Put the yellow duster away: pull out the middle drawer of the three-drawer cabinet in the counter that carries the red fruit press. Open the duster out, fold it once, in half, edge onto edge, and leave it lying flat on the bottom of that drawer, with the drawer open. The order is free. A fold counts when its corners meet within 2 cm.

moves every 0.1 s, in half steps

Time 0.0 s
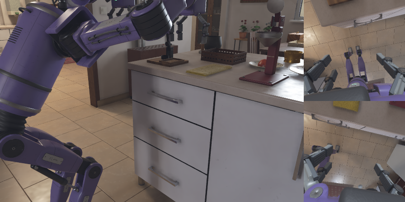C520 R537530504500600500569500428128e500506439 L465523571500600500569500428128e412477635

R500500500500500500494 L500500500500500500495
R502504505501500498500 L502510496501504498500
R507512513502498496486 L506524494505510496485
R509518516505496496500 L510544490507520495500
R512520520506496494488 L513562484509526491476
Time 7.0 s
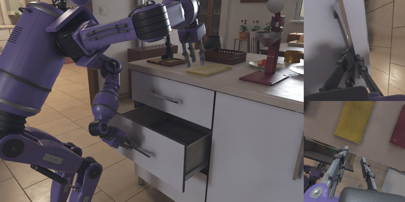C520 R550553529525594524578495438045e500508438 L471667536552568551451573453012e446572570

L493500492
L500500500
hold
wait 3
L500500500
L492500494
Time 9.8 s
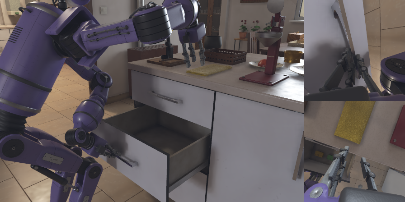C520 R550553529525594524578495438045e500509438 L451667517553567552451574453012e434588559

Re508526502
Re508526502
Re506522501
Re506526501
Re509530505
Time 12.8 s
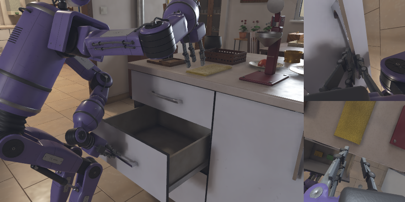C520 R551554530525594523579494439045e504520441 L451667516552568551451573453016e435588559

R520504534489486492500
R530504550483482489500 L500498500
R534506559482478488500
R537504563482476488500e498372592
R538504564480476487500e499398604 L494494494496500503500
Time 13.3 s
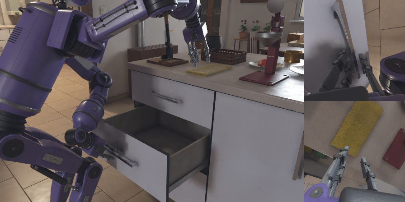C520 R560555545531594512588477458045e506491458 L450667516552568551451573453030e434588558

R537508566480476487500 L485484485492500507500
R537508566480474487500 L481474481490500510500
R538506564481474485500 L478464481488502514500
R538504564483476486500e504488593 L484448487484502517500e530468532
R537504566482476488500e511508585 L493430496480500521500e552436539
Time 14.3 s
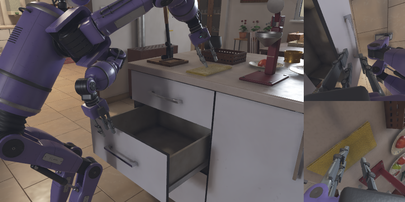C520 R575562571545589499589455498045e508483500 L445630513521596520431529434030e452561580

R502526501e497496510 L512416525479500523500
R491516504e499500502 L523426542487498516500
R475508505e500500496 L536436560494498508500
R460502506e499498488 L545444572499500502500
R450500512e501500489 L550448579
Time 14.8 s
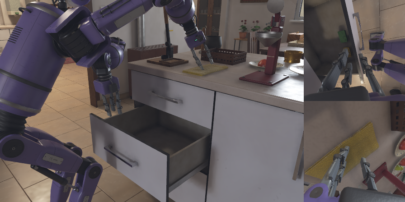C520 R568565572545589499589454498045e508482500 L453611528512599511429517432030e449549604

R445500514e502502488 L551448579
R443502513e502502492 L551444578502500501503
R443502513500500500500e499498497 L548436567503500499500
R445502514e500500500 L545426556504498497510
R451500510 L539416546506498494500e490412527
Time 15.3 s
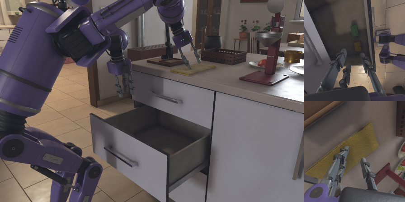C520 R553565576546589499589454498045e508482498 L466593547513598513429518432040e443534621

R461502509 L536408535509500491506e497392514
R476490507 L533402522509500491500e499406502
R490476502e502502492 L528402515509500491505e498414495
R494470499502506505500e503502490 L526404511509500491500e494412490
R492480498505518512503e499496502 L525412509508500493500e491418488
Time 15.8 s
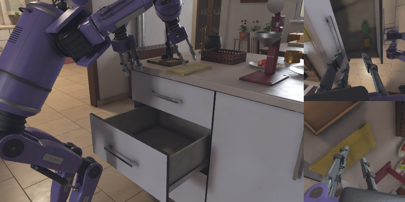C520 R548560577544590499589456496045e508482498 L474569552521596520431529434051e441508622

R487492500506526514500e497498510 L519430508506500494500e491432491
R486496501507530517504 L512452507505500496500e491456495
R485498499508532518500 L507474504
R485500499508532518505 L504490500501500498503
R485502499507530517500
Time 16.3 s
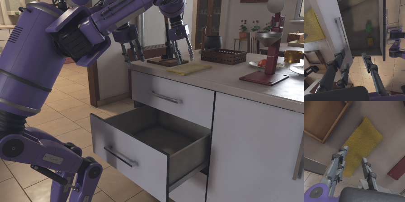C520 R544559576528596495590472468051e508481499 L477557553524594523432533435051e440498620

R484500500507530517500
R484498500508530518500e497496501
R485498499508530518503e495492502
R483498498507530517500
R484500500507530517500
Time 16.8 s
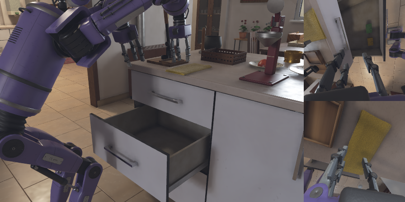C520 R539559576509600497578491439054e507481500 L477557553525594523432534435054e440498620

R487500500508528515500
R489500499507522513500
R492500498504514509500
hold
hold
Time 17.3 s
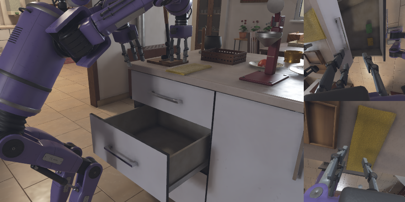C520 R537559576500600500569500428054e508482498 L477557553525594523432534435054e440498620

R500502500
R500514500
R500528500e499498511
R499532502e497494514
R499528502500498500500
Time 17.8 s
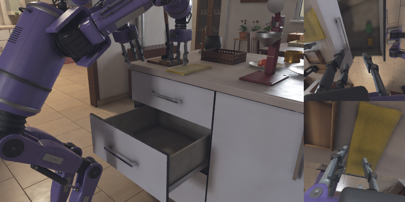C520 R537564577500600500569500428054e508482500 L477557553525594523432534435054e440498620

R500526500
R501522498e498498508
R500512500
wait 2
R501502498500500500490
hold
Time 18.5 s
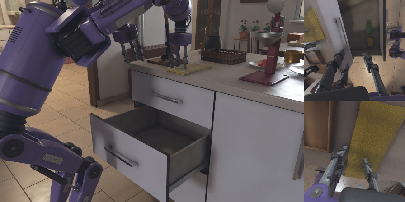C520 R537568576500600500570500428054e508482501 L477557553525594523432534435054e440498620

hold
hold
hold
hold
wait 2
R503502499500500500490
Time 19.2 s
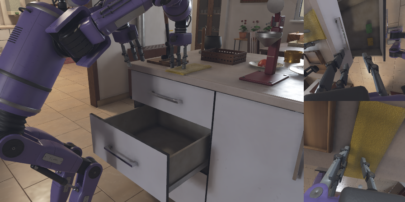C520 R537568576500600500570500428044e508482501 L477557553525594523432534435054e440498620

R505502496
R508500493500500500490
R509500491
R510502490500500500490
R509502491500500500490
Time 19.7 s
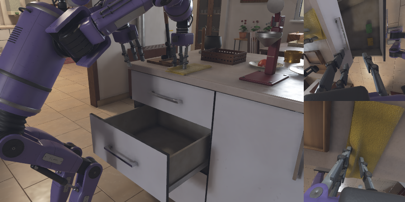C520 R539568574500600500570499428032e508482500 L477557553525594523432534435054e440498620

R509502491500500500490
R509502491500500500490
R509500491500500500490
R506500492500500500492
R505500496500500500494
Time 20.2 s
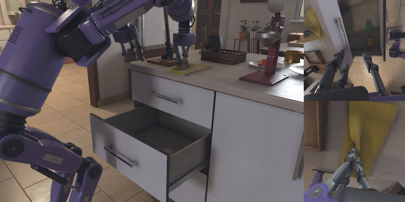C520 R541568572500600500570499429003e509482498 L477557553525594523432534435054e440498620

hold
hold
hold
R506488494501502498500e503504486 L504500497
R510474490502502496500 L508500493
R513464484502500496500 L512502490503500499500
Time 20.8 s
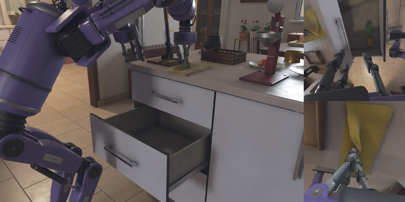C520 R542565571502600500569499428003e509483495 L478557553524594523432534435054e440498620

R515458481503500495500 L509502491
R519456478504500493500 L509500491502500496500
R520456475503500490500 L511500492
R524458472505500487500 L515502490501500498500
R529460468506500485500 L521502486503500499500
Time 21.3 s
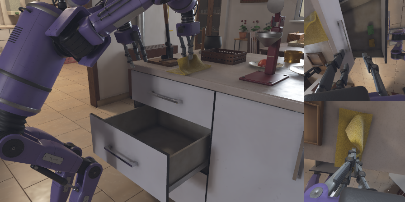C520 R548553564510599504569496428003e507481485 L481557550526593525433536436054e443497616

R534472462504500484500 L523502483504500497500
R539488457503502486500 L523502483502500496503
R540504456504502488500 L522502485
R539514457504500488500 L523502487501500498500
R535524460503500490500 L523502492
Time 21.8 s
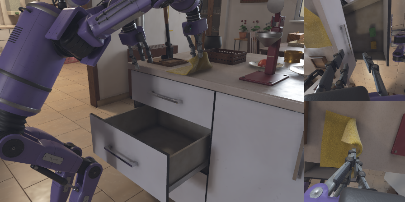C520 R558551552523597508568490427003e507485472 L488558546528592527433539436057e446497610

R531530467502500492500 L522502496502500496500
R525534475501500494500 L523502499
R521536477502500496500 L522504501503500499500
R517532482502500496500 L524504502503500499500
R512526486502500496540 L525502500502500496500
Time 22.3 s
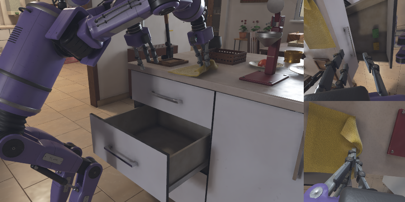C520 R565560545528595510567488427003e508490465 L494559545529591529434541437057e448498607

R506514492501500498540 L523502503
R500502496500500500540 L520502506502500496500
R500496500498500499540 L521502507
R497494501498500499535 L521502507501500498503
R493486501500500500500 L522504510501500498503
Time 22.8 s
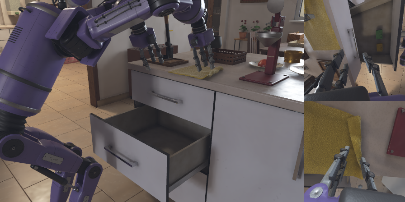C520 R566561544529595510567487427043e508490464 L500559547531590530435543437057e449498606

R487476502500498500500 L523504508504500497503
R487476500498490499500 L521502507504500497503
R488480496497480496500 L521502507
R488482496496470495500 L521502507501500498500
R488484496494462494500 L523502508502500496500
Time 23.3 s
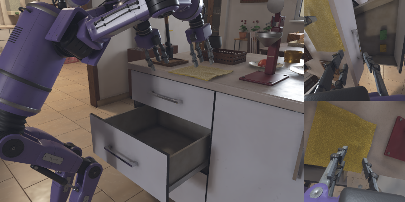C520 R562555544530595513577484438055e507492460 L507560549532589532436545438060e449499605

R490490493493458492500 L521502507
R491496486493456492500 L525504509
R493506480493456492500 L541506513
R494512477491458491503 L558508520
R495516475491458491500 L565508523
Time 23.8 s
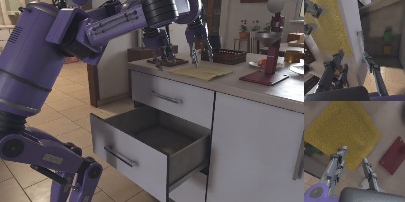C520 R560555539531593518593474475055e506500451 L517562552533589533436546439060e451501603

R494514477492458489500 L563508522
R494514477492458489500 L551506516
R495516475492458489500 L536502513
R494516477492458489500e487538468 L520500506
R495516479493458487500e485532469 L505500503501500498500
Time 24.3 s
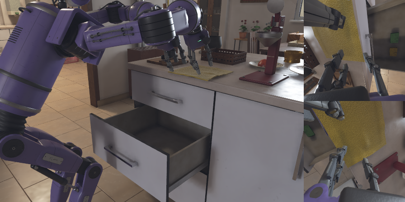C520 R558559533532591525592463516058e503512441 L529563557533589532436546439060e453503600

R497514480491460486500
R496510482491460486500
R498508487491458486500 L500502500
R498508490491460486500
R498506490493468487500
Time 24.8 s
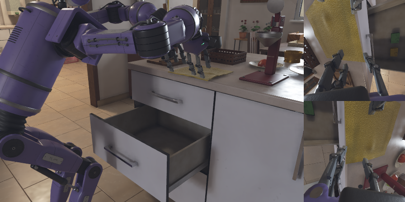C520 R558562528533589531572455553058e500520435 L529563557534588533436547439060e452503600

R498506492496478491500
R498504495497488496500
hold
hold
hold
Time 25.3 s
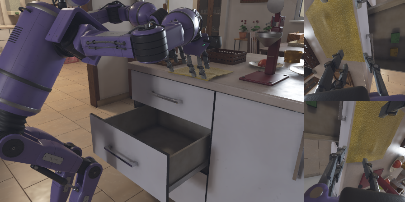C520 R557563527534588532564453561058e498523433 L529563557534588533436547439060e452503600

R499512502500500500500 L498510499500498500500
R499524502500498500500 L497524496
R501532503500496500500 L496534495500496500500
R501534503503496499500 L497534496
R499528502 L499526497500498500500
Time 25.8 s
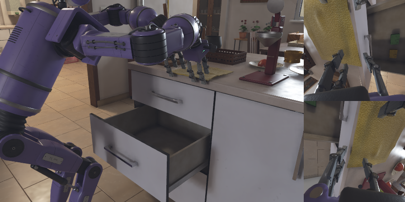C520 R557569528533588534562453562058e498524433 L528569556533588534438547437060e453507599

R497522501500498500500 L498520499
R499516502 L498518499
R500514500500500500491 L498516499498500499489
hold
R499502497500500500481 L498500499500500500479
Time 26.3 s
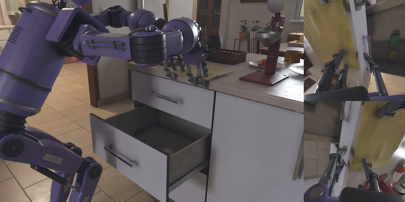C520 R557573528533588534562452563058e498525432 L528573556533588533439547436060e454509599

R497500496 L497500496
R494500494499500502474 L496498495500500500472
R493504492 L491500491
R492506489496500503490 L491506491498500504490
R494504490 L496504491
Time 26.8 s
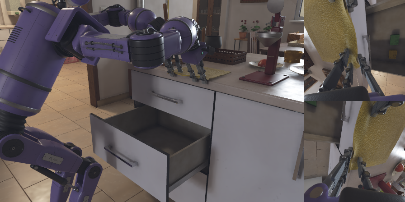C520 R556571526534588534561452563022e497526431 L526571555533588534439548437022e454507599

R494504490498500504490 L494504490499500502490
R493504492499500502490 L494504490499500502490
R493504492499500502492 L494504490499500502492
R494504494498500504494 L498500495497500501494
R497502501 L504498500
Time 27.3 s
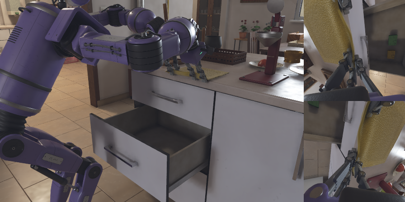C520 R554571525533588534562452563004e495528429 L525571552533588534439547437004e454507598

R505500512497500501495 L516496513499500502495
R515498519 L524496519
R512498516 L518498517
hold
R502504501
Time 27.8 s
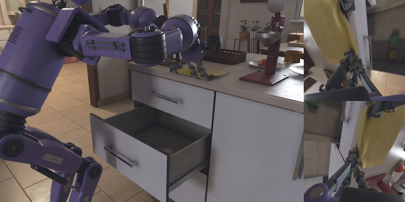C520 R556570528533588533562453563000e498525432 L529570555532589533438547436000e454507598

hold
hold
Re502512501
Re502526501 Le502502501
Re503536504
Re505540507
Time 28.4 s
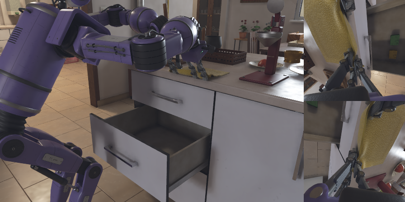C520 R556570528533588534562453563000e498530433 L529570556533588534439547436000e454507598

Re503544506
R500498500e503538506 L501498498
R496486498503502499500 L497484496501500498500
R491466495504502497500 L489464494504502497500
R484442491505502496500 L484440491506502494500
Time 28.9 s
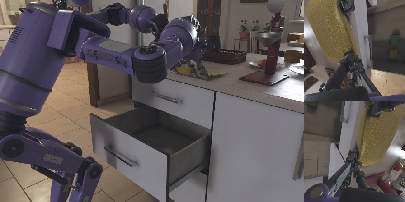C520 R555567527534587535562451562000e498537433 L528567555534588534439548437000e453504598

R478430490506502494500 L479430489506502494500
R478428490506502494500 L479426489506502494500
R481428490506502494500 L479426489507502495500
R476428489506502494500 L477428488507502495500
R470432488505502496500 L470432488505502496500
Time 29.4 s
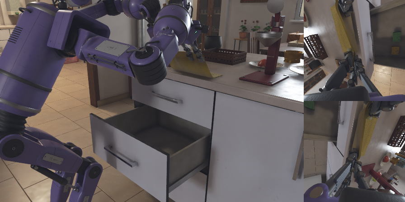C520 R549547524540583539560444558000e497538432 L522546552540583539441556442000e450492597

R456446490499502502500 L456448490499502502500
R443464492491500509500 L441466491493502510500
R433488494483500518500 L433488494483500518500
R428508495478500524500 L428508495478500524500
R428526498475500525500 L428526498475500525500
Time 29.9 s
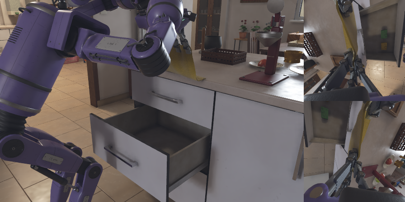C520 R532539522531590530565457562000e500530434 L505539549531590529435543438000e445488605

R435542499476500523500 L435542499478500524500
R443560501483500518500 L444560502483498518500
R455576503490500510500 L458576502491498513500
R472586505494500506500 L474588506496500507500
R485592508 L485594508498500504500
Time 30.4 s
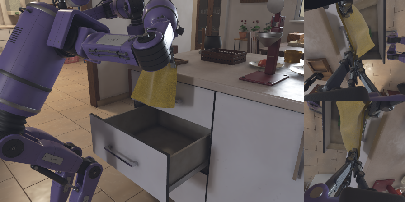C520 R519557522519597517570475567000e499528434 L492556550518597518430525433000e444500615

R491594509498500504500 L488596509496500503500
R489594508 L489596508
R488592509499498502500e491504491 L491594509499500502500
R489592508499498502500 L489594508498500504500
R491594509499500502500 L490594510
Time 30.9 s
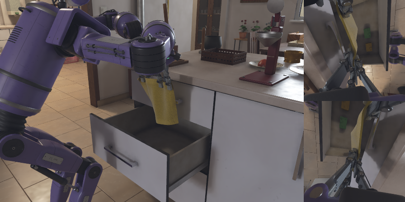C520 R516583525516597515570478568000e497531432 L489583552516597516430523432000e444515619

R491596509 L490594510497500501500
R491594509499500502500 L490592510497500501500
R491592509 L488594509
R491590509499500502500e519506524 L489592508499500502500e498532504
R494586508e515540519 L492588507e491560504
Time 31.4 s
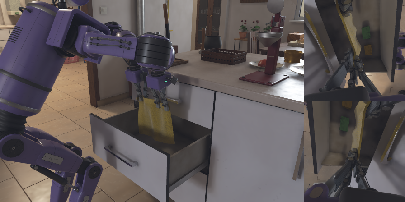C520 R513610527515598513571480568000e502529437 L486609555515598514430521432000e443529621

R498576508e504560509 L496576507e489566503
R499568506 L498568504
R501564503503500499500 L501562503
R504558505504500497500 L504558505501500498500
R510552507504500497500 L507552508502502496500
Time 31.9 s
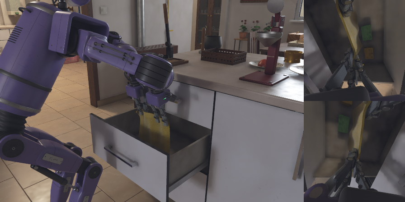C520 R513629529515598515571479567000e501546438 L486628556515598515430521432000e442543620

R512546511505500496500 L512546511505502496500
R517540516505500496500 L517540516506500494500
R519534519506500494500 L521534520506500494500
R525528525506500492500 L523530526506500494500
R529526527506500492500 L527526526506500492500
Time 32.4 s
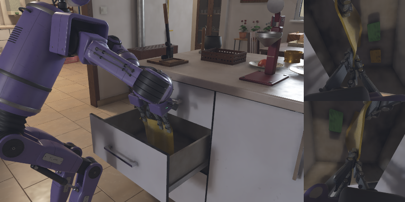C520 R518640534520596520569472566000e499557441 L491639561520596519431528433000e442548618

R529526527506500492500 L531524528506500492500
R530524529508500493500 L530526529506500492500
R528526529509500491500 L528528529507500490500
R529530527510500490500 L528530529510500490500
R527534526511500488500 L527532526511500488500
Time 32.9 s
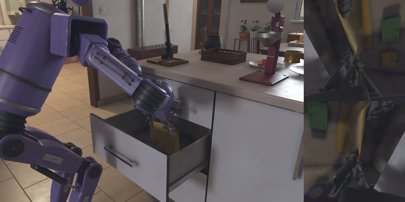C520 R526647541527592527567462564000e497567445 L499647569527592527433538436000e442552616

R527536526512500486500 L525536525512500486500
R525538525514500487500 L525538525512500486500e508516477
R523540521513500489500 L523540524511500488500e512508473
R520542518510500490500 L520542518510500490500
R518544517507500490500 L517544516509500491500
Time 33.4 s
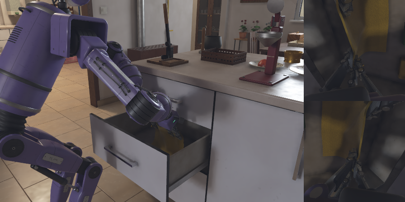C520 R533658548537585537562448559000e491579448 L506658575538585536439552441000e444557610

R517546516507500490500 L516546517506502492500e508520472
R515544515508500493500 L517542516506502492500e513512468
R512538511507502495500 L514536512506500494500
R510526510506502494500 L509528509505500496500
R504514505502500496500 L503514506
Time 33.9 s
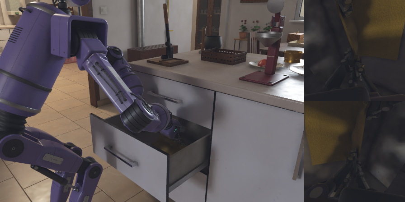C520 R537669552543580542558440555000e486588452 L510669579543580541442559444000e445562603

hold
hold
hold
R491504491495500504500 L491506491495500504500
R483510482491500509500 L483512482491498509500
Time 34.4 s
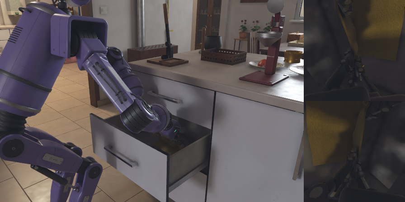C520 R535671550541582540559443557000e486588452 L509670578541582539441557443000e444563602

R480514478488500509500 L476516478489498512500
R480516478487498511500 L476518478489500512500
R482520479489498512500 L479520480489500512500
R485520481489500512500 L481522481490500510500
R485522481490500510500 L482522483490500510500
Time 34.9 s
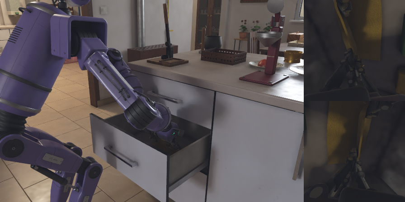C520 R530675545532590531564456562000e490585452 L503676572531590531436544437000e443565603

R489522483490500510500 L483524484490500510500
R488524484490500510500 L484522487491500509500
R490522485491500509500 L485522485491500509500
R491520484491500509500 L486520488491500509500
R491516486494500508500 L488518489492500507500
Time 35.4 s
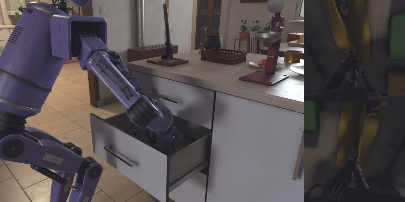C520 R527682541524594523568467566000e492584454 L499682568524594523432533434000e442568602

R497510494495500504500 L493510496495500504500
hold
L498500499
hold
R501500498500500500540 L499500502500500500540
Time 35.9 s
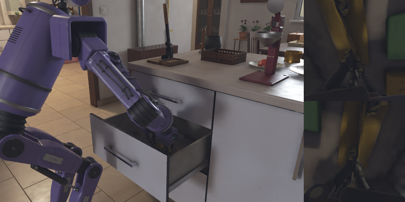C520 R527682540522595521568469566000e492584455 L498683568522595521432531433000e442569602

R501498498
L499498502
R501496498 L499496502
R500496500 L502494501
R499496502
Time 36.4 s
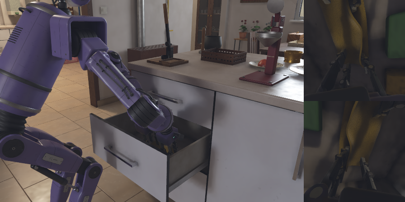C520 R527682540522595521568469566040e492584455 L498682568522595521432531433040e442568602

R499494502 L501494498
R498482499 L497482496
R496468495 L496468495
R494458494 L494456494
R495452493 L492452494
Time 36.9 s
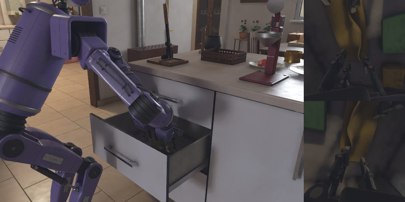C520 R526674539523595521568469566040e493580452 L497674567523595522432531433040e443563605

R496448491 L490448497
R496446486 L486446497
R498436478e508454468 L479436500
R500424470 L470424500
R501416464 L465416502e494446540
